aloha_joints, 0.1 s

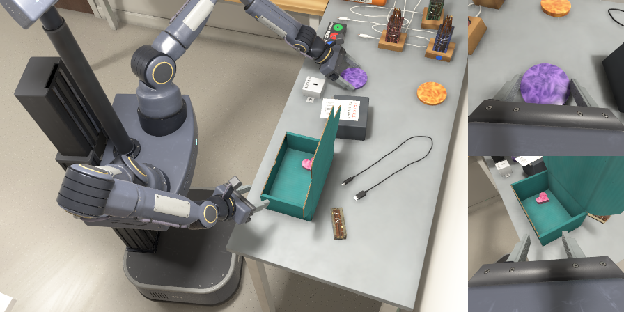R joints 45 17 29 134 69 22 42, 405 -165 959, 48 59 -64, 78 -63 0, 59. L joints 45 58 31 81 109 -3 12, 669 375 836, 74 -14 -65, -18 -98 0, 90. Torso joints 524. Base. Camera 600 -796 2178, -19 52 -83, 98 13 -14
[0.793, 1.007, 0.536, 1.411, 1.895, -0.048, 0.217, 0.82, 0.783, 0.293, 0.506, 2.338, 1.199, 0.380, 0.731, 0.54, 0.524, 0.000, 0.000, 0.000]

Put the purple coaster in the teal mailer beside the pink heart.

[0.788, 1.004, 0.528, 1.413, 1.896, -0.044, 0.223, 0.73, 0.783, 0.293, 0.506, 2.338, 1.199, 0.380, 0.731, 0.54, 0.524, 0.000, 0.000, 0.000]
